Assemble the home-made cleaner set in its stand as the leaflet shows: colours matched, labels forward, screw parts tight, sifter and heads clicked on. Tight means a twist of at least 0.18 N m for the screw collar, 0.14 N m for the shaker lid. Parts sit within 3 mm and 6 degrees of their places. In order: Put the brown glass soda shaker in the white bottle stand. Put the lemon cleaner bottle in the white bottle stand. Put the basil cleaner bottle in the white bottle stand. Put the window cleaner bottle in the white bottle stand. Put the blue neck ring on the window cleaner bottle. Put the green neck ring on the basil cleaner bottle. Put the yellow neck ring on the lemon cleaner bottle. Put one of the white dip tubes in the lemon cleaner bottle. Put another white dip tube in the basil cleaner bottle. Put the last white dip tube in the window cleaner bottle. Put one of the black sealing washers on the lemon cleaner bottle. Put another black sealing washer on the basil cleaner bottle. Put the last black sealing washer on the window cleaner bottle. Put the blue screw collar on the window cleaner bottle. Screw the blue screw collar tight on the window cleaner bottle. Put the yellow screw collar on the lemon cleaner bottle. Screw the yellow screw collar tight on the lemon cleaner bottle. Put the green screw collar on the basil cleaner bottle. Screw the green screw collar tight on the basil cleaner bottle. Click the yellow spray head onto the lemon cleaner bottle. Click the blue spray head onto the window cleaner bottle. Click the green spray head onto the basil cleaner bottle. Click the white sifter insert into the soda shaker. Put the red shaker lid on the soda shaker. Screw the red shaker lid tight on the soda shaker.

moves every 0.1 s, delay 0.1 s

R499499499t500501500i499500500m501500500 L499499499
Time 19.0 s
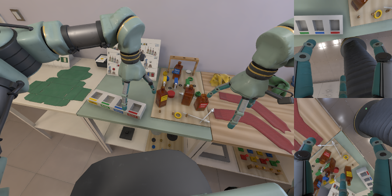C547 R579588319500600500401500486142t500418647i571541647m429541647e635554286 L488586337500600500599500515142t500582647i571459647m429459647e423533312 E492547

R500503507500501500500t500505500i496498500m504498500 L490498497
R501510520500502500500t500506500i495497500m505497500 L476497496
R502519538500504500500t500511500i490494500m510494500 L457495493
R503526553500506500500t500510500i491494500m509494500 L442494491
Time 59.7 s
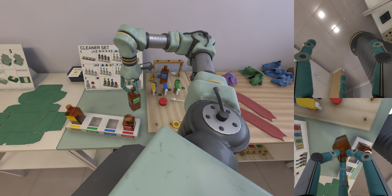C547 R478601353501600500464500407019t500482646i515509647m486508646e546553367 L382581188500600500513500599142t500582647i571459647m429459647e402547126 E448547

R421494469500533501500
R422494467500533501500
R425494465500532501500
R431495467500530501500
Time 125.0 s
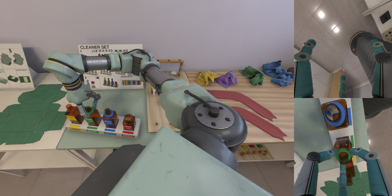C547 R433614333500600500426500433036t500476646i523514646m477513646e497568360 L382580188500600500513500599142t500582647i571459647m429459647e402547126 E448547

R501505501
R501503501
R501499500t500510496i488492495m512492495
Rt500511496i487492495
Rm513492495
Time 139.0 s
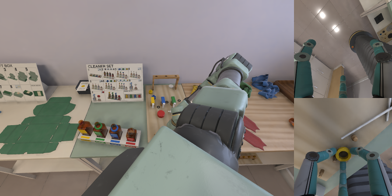C547 R541673333500600500521500402038t500473647i524514647m477513646e585563350 L381580189500600500513500599142t500582647i571459647m429459647e401546126 E448547

R462449502500510500500t500512495i485491493m513492494
R446454501500514500500t500512495i485491493m514492494
R435460501500517500500t500512495i484491493m514491493
R430464501500519501500m515491493
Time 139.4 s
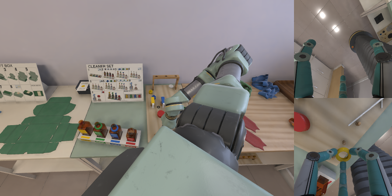C547 R527659334500600500507500400036t500475646i523514646m478513646e584564351 L381580189500600500513500599142t500582647i571459647m429459647e401546126 E448547

R428465501500520501500t500512495
R426466501500520500500i484490493
R424468501499520500500
R423469501499520500500
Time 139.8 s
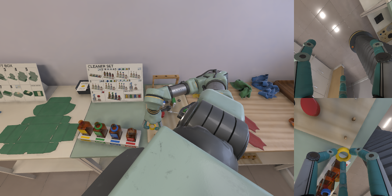C547 R503648334500600500485500401035t500475646i523514646m478513646e571590351 L381580189500600500513500599142t500582647i571459647m429459647e401546126 E448547

R422471501500520500500e410522522
R422474501500520500500e409501524
R422477502501520500500e411486523
R422480503500521500500e414478518
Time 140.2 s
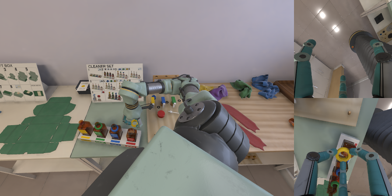C547 R479641334500600500464500407035t500475646i523514646m478513646e543595358 L382580189500600500513500599142t500582647i571459647m429459647e402546126 E448547

R421483503500521500500e417474513
R420487503500521501500e420472507
R420490503500521501500e423471501
R420494503501522501500e425476493
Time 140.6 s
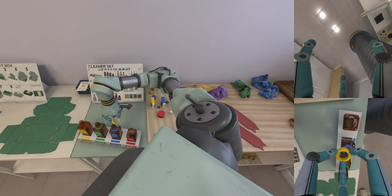C547 R453637335501600500443500418035t500475646i523514646m478513646e518586361 L382580188500600500513500599142t500582647i571459647m429459647e402547126 E448547

R421495503501522501500e426479486
R422497502501521501500e429487479
R427498502500519501500e434488476
R434499502500517501500e440488474
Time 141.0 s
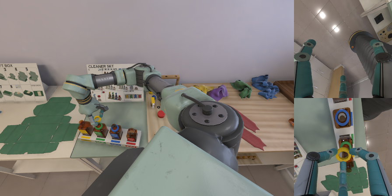C547 R428636336501600500426501433035t500475646i523514646m478513646e495581356 L382580188500600500513500599142t500582647i571459647m429459647e402547126 E448547

R444500502500515501500e448490474
R455503502500513501500
R468507501500509501500
R482510501
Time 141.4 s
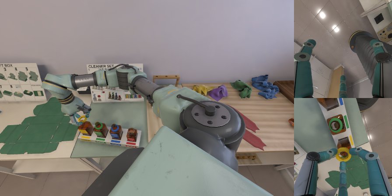C547 R411637336501600499416500445035t500475646i523514646m478513646e481578348 L382580188500600500513500599142t500582647i571459647m429459647e403547126 E448547

R493509501501502501500
hold
hold
hold
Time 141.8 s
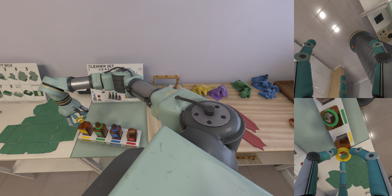C547 R409639336500600500415500447035t500475646i523514646m478513646e479580346 L382580188500600500513500599142t500582647i571459647m429459647e402547126 E448547

hold
R501499500
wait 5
R503498500
hold
hold
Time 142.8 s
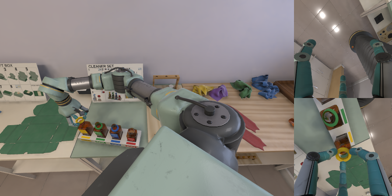C547 R409640336500600500415500447035t500475646i523514646m478513646e479580346 L382580188500600500513500599142t500582647i571459647m429459647e402547126 E448547

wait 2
R502500500
R502502500
R502504500
R502506500
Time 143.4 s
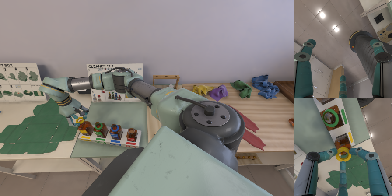C547 R409640336500600500415500447035t500475646i523514646m478513646e479580346 L382580188500600500513500599142t500582647i571459647m429459647e402547126 E448547

R502506500
R502507500
R502506501
R502506500
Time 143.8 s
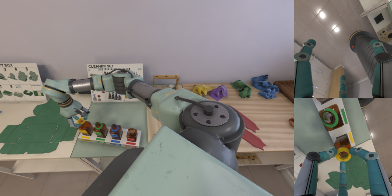C547 R409643336500600500415500447035t500475646i523514646m478513646e480582346 L382580188500600500513500599142t500582647i571459647m429459647e402547126 E448547

R502506500
R502507500
R502507500e497500498
R502507500m515490493
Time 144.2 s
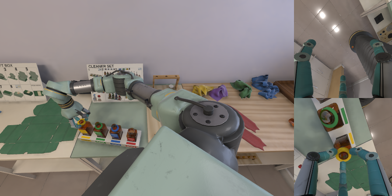C547 R409645336500600500415500447035t500475646i523514646m478513646e480583346 L382580188500600500513500599142t500582647i571459647m429459647e402547126 E448547

R502506500
R502506500
R502507500
R502507500
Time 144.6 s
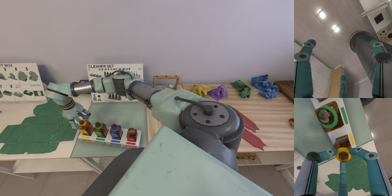C547 R409648336500600500415500447035t500475646i523514646m478512646e480583345 L382580188500600500513500599142t500582647i571459647m429459647e402547126 E448547

R502507500
R501507500t500510496i486491493m513491493
R501506500i487491494m512492494
R501504500t500508497i490492495m510493495
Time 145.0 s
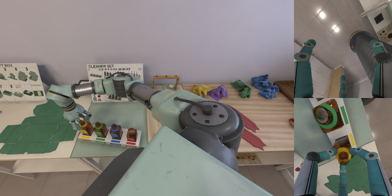C547 R409650336500600500415500447036t500474646i523513646m478512646e480585345 L382580188500600500513500599142t500582647i571459647m429459647e402547126 E448547

Ri490493496m510494496
R502501500t500510497i488492495m511493495
Rt500512496i486492494m513492494
R502499500t500513495i485491493m515491493
hold
Ri485490493
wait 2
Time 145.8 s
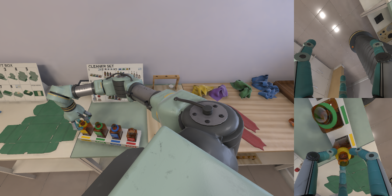C547 R409650336500600500415500447035t500474646i523513646m478512646e479585345 L382580188500600500513500599142t500582647i571459647m429459647e402547126 E448547

hold
Rt500510497i488492495m512493495
Rt500504499i495497499m505497499
Rt500499500i501500500m499500500
Rt500498500i502501500m498501500
Rt500497500i503501500m498501500
Rt500496500i503502500m497502500
Rt500493500i506503500m495503500
Rt500492500i504503500m495503500
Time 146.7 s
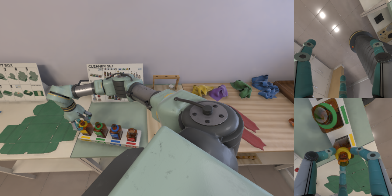C547 R409650336500600500415500447045t500469646i527516646m474514646e479585345 L382580188500600500513500599142t500582647i571459647m429459647e402547126 E448547

Rt500493500m496503500
Rt500498500
R502497501t500501500
R504485501t500502500
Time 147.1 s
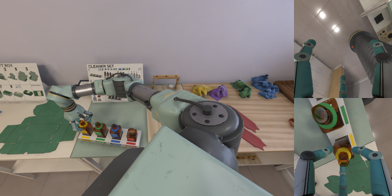C547 R409651336500600500415500447054t500464646i530517646m470517646e480585345 L382580188500600500513500599142t500582647i571459647m429459647e402547126 E448547

R509471503
R526463508499499500500
R547464515499497500500
R565471520499496500500
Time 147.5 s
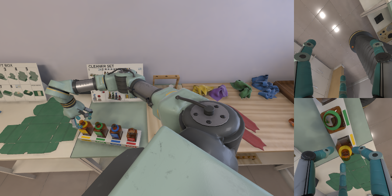C547 R415641339500600500416500446053t500465646i530518646m470517646e486580351 L382580188501600500513500599142t500582647i571459647m429459647e403547126 E448547

R575479523500495500500
R578489524500495500500
R579498524500494499500
R578507523499494499500
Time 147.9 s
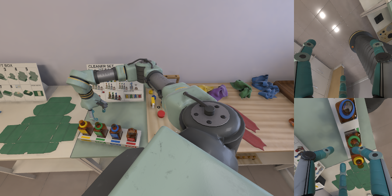C547 R438637346499600500419500441053t500465646i530518646m470517646e508577362 L382580188500600500513500599142t500582647i571459647m429459647e402547126 E448547

R575514522499495499500
R562520518499496499500
R546524513500497500500
R526519508
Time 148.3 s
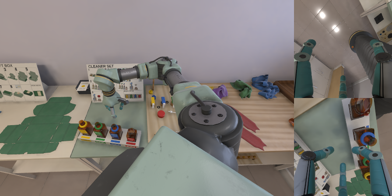C547 R459642352500600500422500437053t500465646i530518646m470517646e528578365 L382580188500600500513500599142t500582647i571459647m429459647e402547126 E448547

R513511504
hold
hold
R501499499
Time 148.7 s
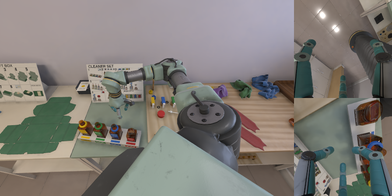C547 R462645354500600500423500436053t500465646i530518646m470517646e532579365 L382580188500600500513500599142t500582647i571459647m429459647e402547126 E448547

hold
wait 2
R500499499
hold
hold
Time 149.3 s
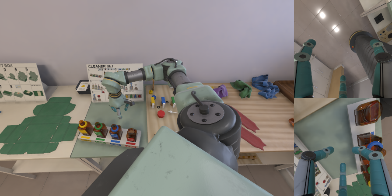C547 R462645353500600500423500436053t500465646i530518646m470517646e531579365 L382580188500600500513500599142t500582647i571459647m429459647e402547126 E448547

R501499500
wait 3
Re497502500 L502502500e499502501
Re497504501 L501507500e499507501
R501498500e497507502 L501512499e499513501
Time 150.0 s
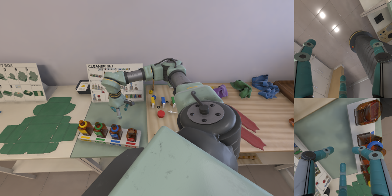C547 R462645353500600500423500436053t500465646i530518646m470517646e531580365 L382580188500600500513500599142t500582647i571459647m429459647e402547126 E448547

Re498509503 L501517499e499518502
Re498511503 L501519499e499521502
Re498512503 L502522500e498523502
Re497512503 L502523500e498524502
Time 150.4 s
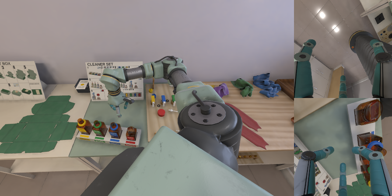C547 R462639353500600500423500436053t500465646i530518646m470517646e531577366 L382580188500600500513500599142t500582647i571459647m429459647e402547126 E448547

Re497512503 L502523500e498524502
R501499499e497512502 L501522500e499523501
Re497511502 L501519499e499520501
L501514499e499515501
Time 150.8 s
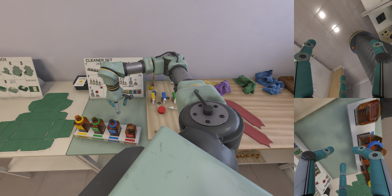C547 R462631353500600500423500436053t500465646i530518646m470517646e531572366 L382580188500600500513500599142t500582647i571459647m429459647e402547126 E448547

R501499500 L501509499e499510501
hold
hold
hold
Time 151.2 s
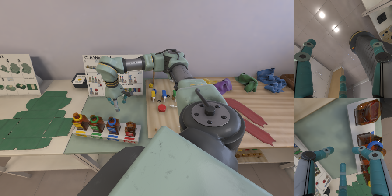C547 R462627353500600500423500436053t500465646i530518646m470517646e531570367 L382580188500600500513500599142t500582647i571459647m429459647e402546126 E448547

R512500503500487499500t500501500i500499500m501500500
R524501506500472499500t500503499i496497499m504498499
R539502510500454499500t500502500i498499500m502499500
R549503512500442500500t500505499i493496499m506496499
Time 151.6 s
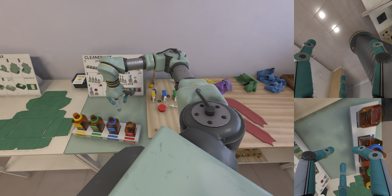C547 R466628354501600500434500425050t500467646i528516646m472516646e536568367 L382580188500600500513500599142t500582647i571459647m429459647e402546126 E448547

R555504514499435500500t500502501i499500501m501499501
R557505514499432499500t500504499i495497499m505497499 L502499500
R556506514499431499500t500510497i487493495m513493495
R556507514499431499500t500502500i498498500m502499500
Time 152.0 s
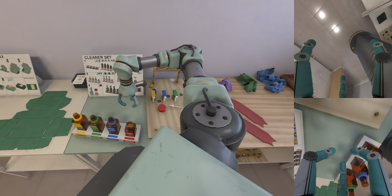C547 R482629359501600500498500400041t500471646i524514646m476514645e553563365 L382580188500600500513500599142t500582647i571459647m429459647e402546126 E448547

R556509514499431499500t500506499i493495498m507496498
R556509514499431499500t500497501i503502502m497502502
R557510514499431499500t500503499i496498499m504498499
R557511514498431499500t500499502i504503503m496502503
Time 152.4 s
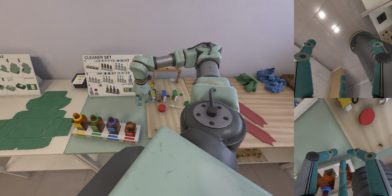C547 R499632364502600500567499426029t500475645i518510644m481511644e569560360 L382580188500600500513500599142t500582647i571459647m429459647e402546126 E448547

R557512514498431500500t500501500i499499500m501499500
R556513514498431500500t500499502i503501502m498501502
R556514515498430500500t500502499i497498499m503498499
R556515515498430499500t500507498i491495497m508495497
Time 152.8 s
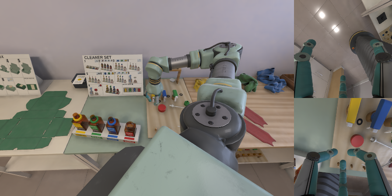C547 R517636369502600500600498492030t500476646i519511646m481511646e583557353 L381580188500600500513500599142t500582647i571459647m429459647e401546126 E448547

R556516514498430499500t500501500i499500500m501500500
R556517514498431499500t500505499i494497498m506497498
R554516513497434500500t500499502i504503503m496502503e522493482
R550516512497439500500t500502500i497498500m502499500
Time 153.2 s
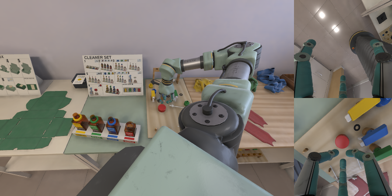C547 R532641373504600499583497556021t500479645i515509645m485509644e589554348 L381580189500600500513500599142t500582647i571459647m429459647e401546126 E448547

R543514511498447500500t500499501i504502502m497502502
R536512509498455500500t500500501i502501501
R527509507499466499500m498501501
R520506505499475499500
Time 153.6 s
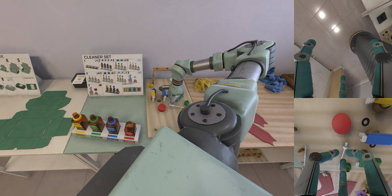C547 R548646377504600499530500595023t500480646i516510646m483510646e595551343 L381579189500600500513500599142t500582647i571459647m429459647e401546126 E448547

R512503502500485500500
hold
hold
hold
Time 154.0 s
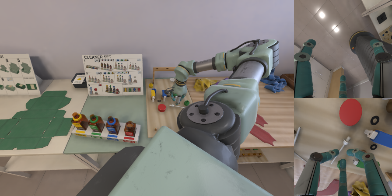C547 R552647378505600499513500599024t500480647i517510647m483510646e595550342 L381579189500600500513500599142t500582647i571459647m429459647e401546126 E448547

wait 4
R500499499
hold
hold
R502510499500501499500
R504520500500502499500
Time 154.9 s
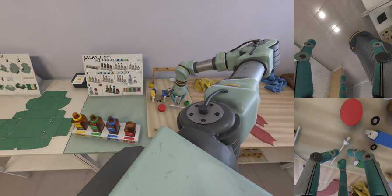C547 R552648378505600499514500599024t500480647i517510647m483510646e595550342 L381579189500600500513500599142t500582647i571459647m429459647e401546126 E448547

R505527500
R503526500
R503523499500501500500
R502519498
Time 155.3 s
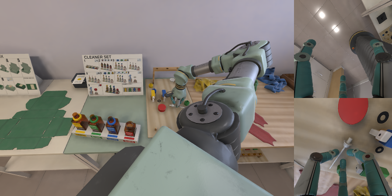C547 R553657378506600499515500599024t500480647i517510647m483510646e592553345 L381579189500600500513500599142t500582647i571459647m429459647e401546126 E448547

R501512499
hold
hold
hold
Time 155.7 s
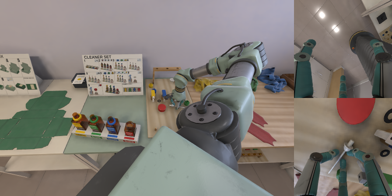C547 R553660378506600499516500599024t500480647i517510647m483510646e591554346 L381579189500600500513500599142t500582647i571459647m429459647e401546126 E448547

Rt500505500i496498500m503498500
Rt500506500i496497500m504498500
Rt500506500i495497500m504498500
Rt500506500i495497500m504498500
Rt500506500i495497500m504498500
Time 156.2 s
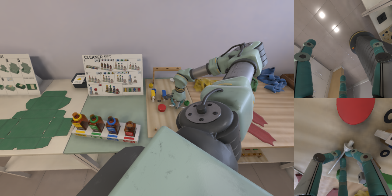C547 R553660378506600499516500599012t500487647i512507647m487508646e591554346 L381579189500600500513500599142t500582647i571459647m429459647e401546126 E448547

Rt500506500i495497500m504498500
Rt500500499i499500499m504497500
Ri500500499m505497500
Rm505496500
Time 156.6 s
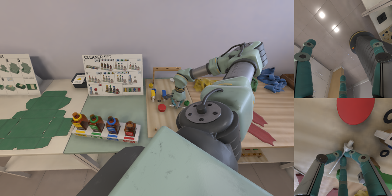C547 R553660378506600499516500599008t500488647i510507647m491506647e591554347 L381579189500600500513500599142t500582647i571459647m429459647e401546126 E448547

Rt500502499i499499499m501498499
Rt500507497i494496497m504496496
Rt500511495i490493494m508494493
Rt500512494i488492493m511492492
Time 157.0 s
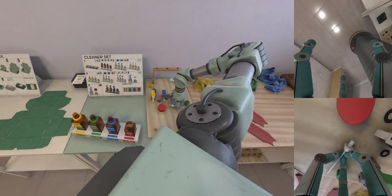C547 R553660378506600499516500599004t500489647i508506645m493505646e591554346 L381579189500600500513500599142t500582647i571459647m429459647e401546126 E448547

R500492499t500511495i491493495m510493494
R500479499m509493494
R499466497e515491488
R497458493i492493495m508492494
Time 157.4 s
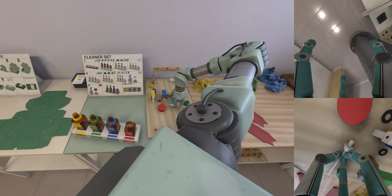C547 R553655378506600499516500599002t500489647i507505645m494505645e593552345 L381579189500600500513500599142t500582647i571459647m429459647e401546126 E448547

R491462484500500501500
R483474472
R475491463500500501500
R471507457i493492495
